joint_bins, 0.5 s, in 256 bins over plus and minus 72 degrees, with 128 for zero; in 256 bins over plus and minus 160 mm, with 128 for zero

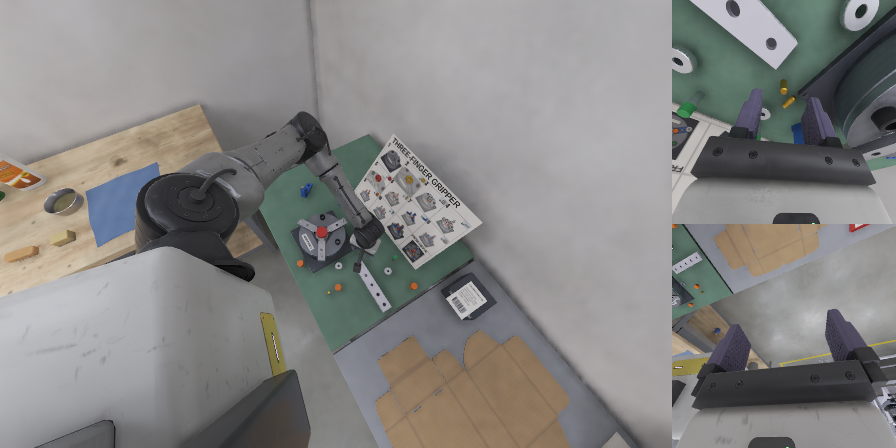R joints 13 122 6 122 128 -89 30, 319 -408 647, 0 0 -100, 0 -100 0, 94. L joints 52 49 -104 102 51 -57 -71, 362 265 59, -1 0 -100, -65 76 1, 50. Torso joints 603. Base. Head 70 66. Camera 180 56 869, 14 38 -91, 94 -34 0

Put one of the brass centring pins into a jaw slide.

128 128 128 128 128 128 128 255 124 124 128 119 126 134 127 62 128 128 128 128 128 128
